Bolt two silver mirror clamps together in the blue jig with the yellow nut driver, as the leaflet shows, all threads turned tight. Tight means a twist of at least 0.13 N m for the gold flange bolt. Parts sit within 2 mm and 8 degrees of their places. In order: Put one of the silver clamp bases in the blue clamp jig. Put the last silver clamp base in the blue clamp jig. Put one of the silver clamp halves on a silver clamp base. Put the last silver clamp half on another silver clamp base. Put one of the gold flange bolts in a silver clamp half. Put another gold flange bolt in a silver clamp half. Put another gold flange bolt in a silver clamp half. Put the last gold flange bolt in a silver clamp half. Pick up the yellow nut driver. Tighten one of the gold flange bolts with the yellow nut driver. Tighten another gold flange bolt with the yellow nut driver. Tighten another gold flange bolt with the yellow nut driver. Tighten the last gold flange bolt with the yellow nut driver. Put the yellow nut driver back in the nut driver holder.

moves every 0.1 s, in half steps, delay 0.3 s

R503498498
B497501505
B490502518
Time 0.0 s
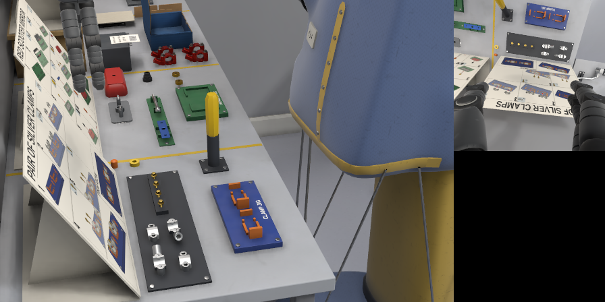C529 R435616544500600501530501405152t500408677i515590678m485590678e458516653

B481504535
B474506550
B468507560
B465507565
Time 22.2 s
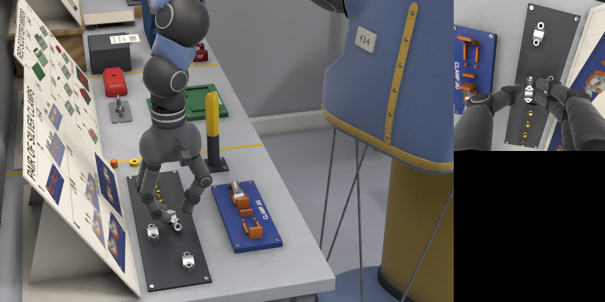C529 R472686535500600500407500464023t500477677i515522678m485522678e461533625

R503514500
R502520499
R502524499
R503522500498498501500
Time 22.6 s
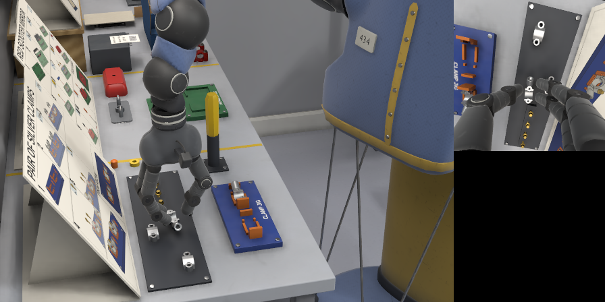C529 R472688535500600500407500464023t500477677i515522678m485522678e461534624

R503516500
R502510499
hold
hold
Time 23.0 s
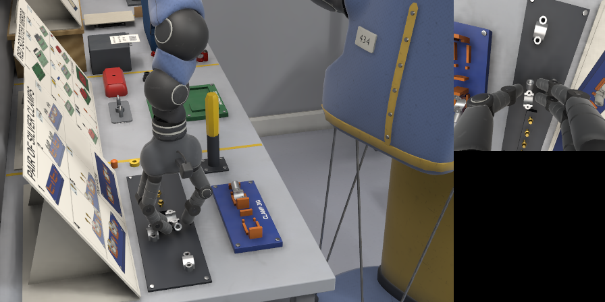C529 R472692535500600500407500463023t500477677i515522678m485522678e459536623

Rt500505500i500495500m500495500
hold
Rt500505500i500494500m500495500
Rt500505500i500494500m500495500
Rt500505500i500494500m500495500
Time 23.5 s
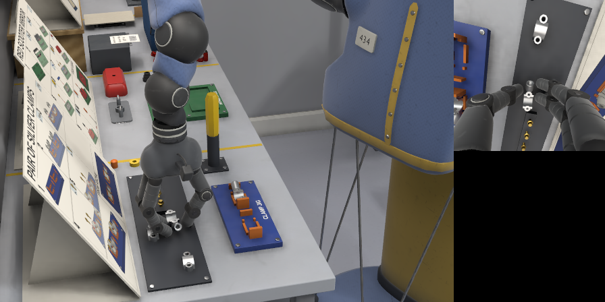C529 R472693535500600500407500463022t500477677i515522678m485522678e459537622

Rt500501499i500499499m500499499
Rt500504498i500497498m500497498
Rt500506497i500496498m500495498
hold
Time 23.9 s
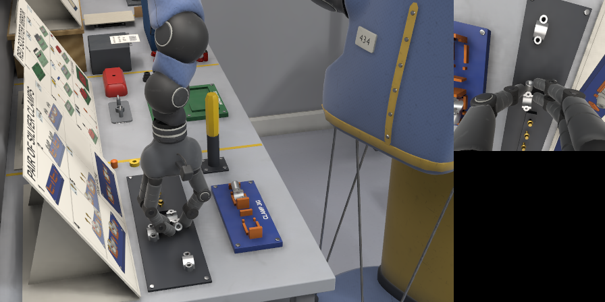C529 R472693535500600500407500463013t500481677i515516679m485517679e459537622

Rm500496499
hold
hold
R503490500
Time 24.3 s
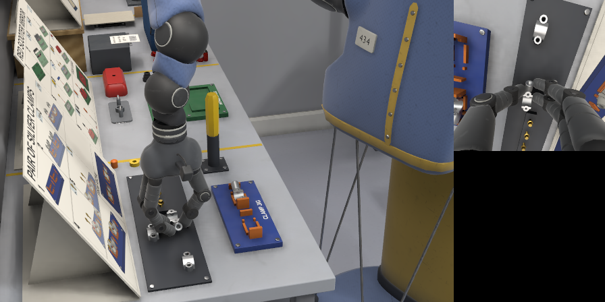C529 R472693535500600500407500463012t500482676i515516678m485516678e459537622

R503478500
R504462499500504500500
R507452500500510500500
R513460501500526500500
R520472503502548499500
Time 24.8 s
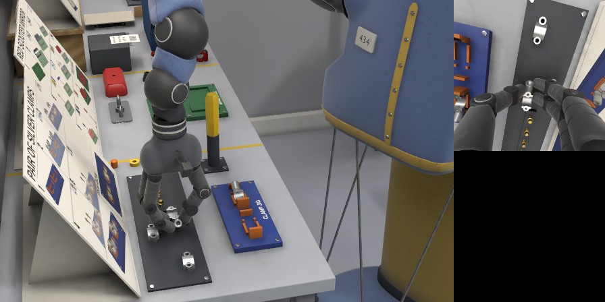C529 R472689535500600500407500464012t500482676i515516678m485516678e460535624

R527488503502570499500e488512501
R534494503503586500500
R538498502501592502500
R537498503500592500500e478528501
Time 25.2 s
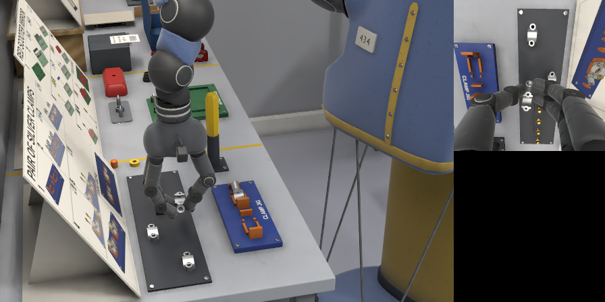C529 R475683536500600500401500489012t500482676i515516678m485516678e460534627

R535500504502590499500e480526500
R537498503502590499500e482526498
R537498503502592499500e482526496
R537498503500592500500e483524497
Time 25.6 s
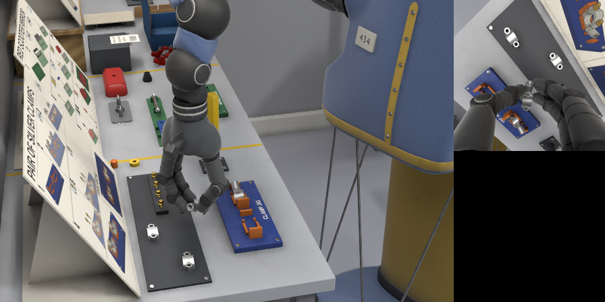C529 R483683537500600500420500561012t500482676i515516678m485516678e455539627

R538498505500592500500e483524497
R536500506502590499500e484526495
R535498504502590499500e487526492
R537498503503592500500e487526489
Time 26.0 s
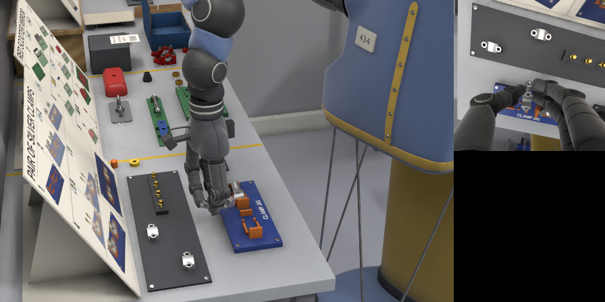C529 R490683538500600500477500597012t500482676i515516678m485516678e452543626

R537500503502590499500e487526489
R536498501500588500500e489522491
R535498504500588500500e491522491
R535500504503588500500e490522490
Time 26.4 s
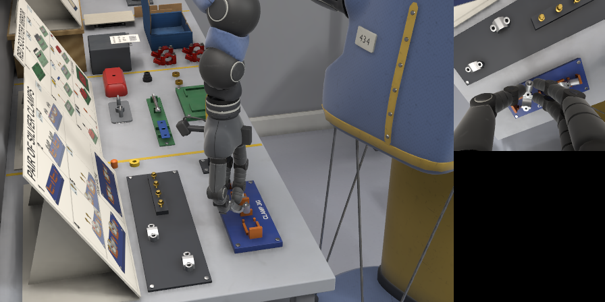C529 R497683539501600500543499590012t500482676i515516678m485516678e450548625

R531502502503580500500e494522485
R526506501504562502500e498518480
R518512502505542504500e502514476
R510514500505522504500
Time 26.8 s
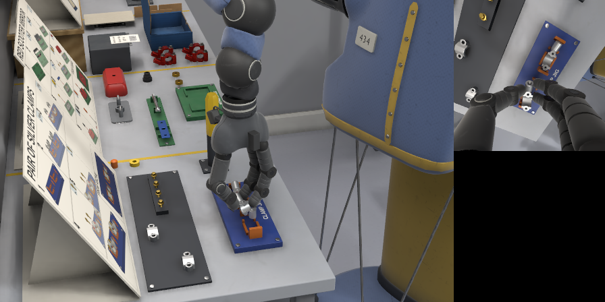C529 R503683539500600500585500553012t500482676i515516678m485516678e449551623

R504514499505506504500
R504508499
R504504499502500503500
hold
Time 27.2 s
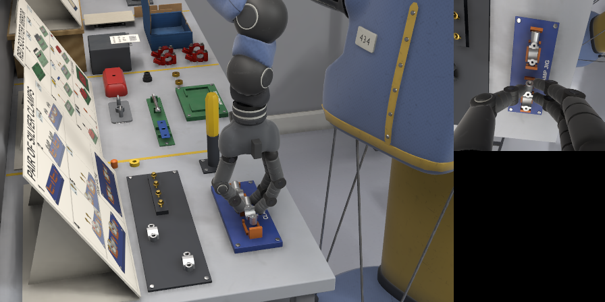C529 R506686540498600503596501529012t500482676i515516678m485516678e450553618

R502500499
hold
hold
hold
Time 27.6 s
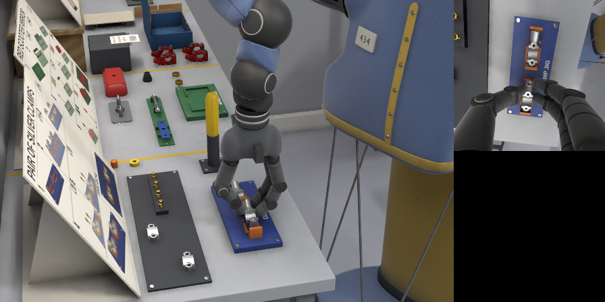C529 R506688540497600505596502529012t500482676i515516678m485516678e451554615

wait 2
R503498498
R504498495
R504498492497500500500
R504498492
R504502495
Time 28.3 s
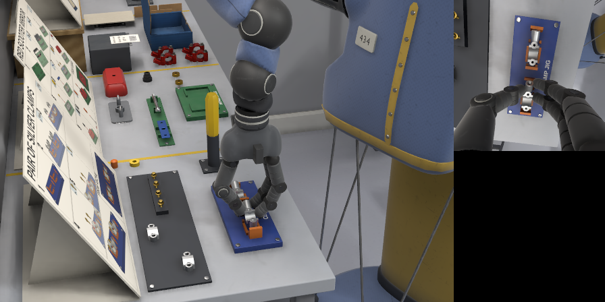C529 R506688539497600505596502529012t500482676i515516678m485516678e451554615

R506508498
R504508499
R503504500
R500502500
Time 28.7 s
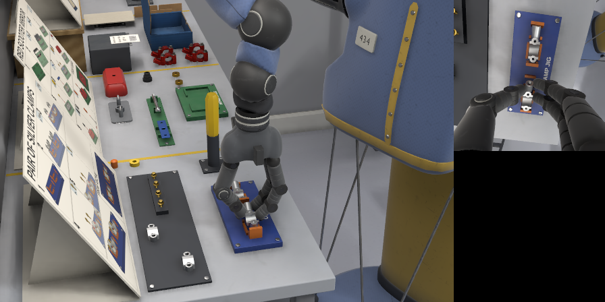C529 R506689538497600503596502529012t500482676i515516678m485516678e451555614

hold
R499500498
hold
R503500500t500505498
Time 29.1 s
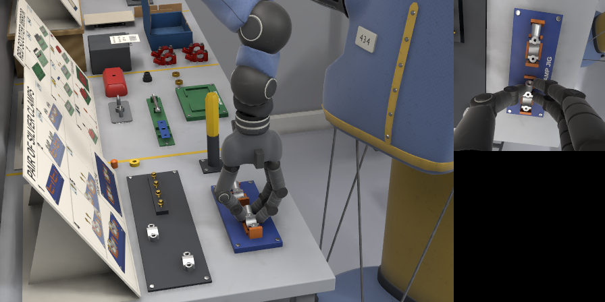C529 R506690538497600504596502529012t500482676i515516678m485516678e451556614

R506500501
R506500501
Rt500506498
Rt500504499i500498499m500497499
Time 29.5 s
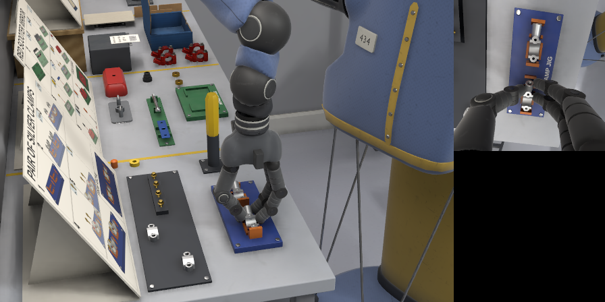C529 R506690538497600504596502529012t500482676i515516678m485517678e451556614

R500500500
hold
Ri500497499
Rt500505498
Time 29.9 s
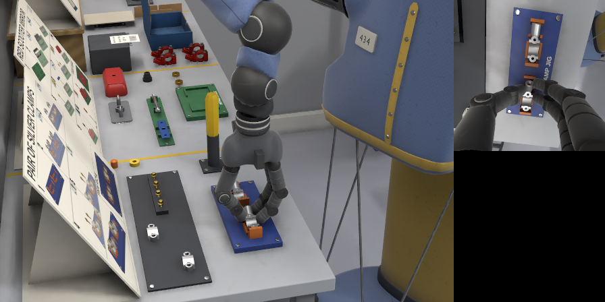C529 R506690538497600504596502529012t500481677i515516678m485516678e451556614

Ri500496499
Rt500506498m500496499
R503498500
Rt500504499m500497499
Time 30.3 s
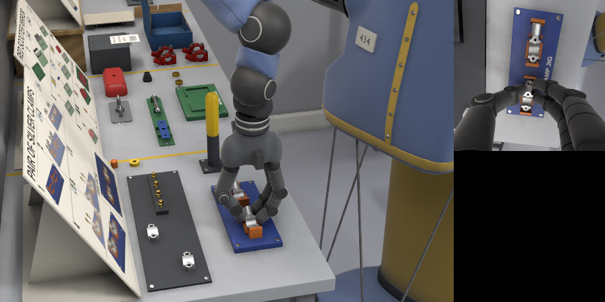C529 R506690538497600504596502529012t500482676i515516678m485517678e451556614

Rt500501500i500499500m500499500
Rt500499500i500501500m500501500
Rt500498500i500502500m500502500
Rt500497500i500504500m500504500
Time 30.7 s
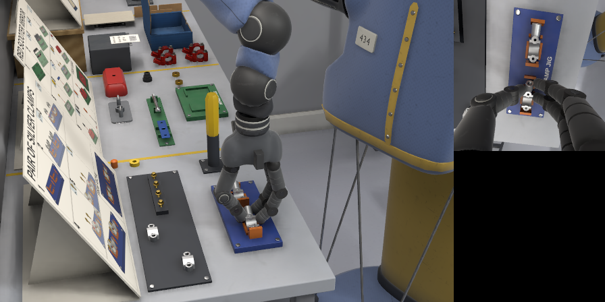C529 R506690538497600504596502529012t500482677i515516678m485517678e451556614

Rt500497500i500504500
hold
Ri500502500m500502500
hold
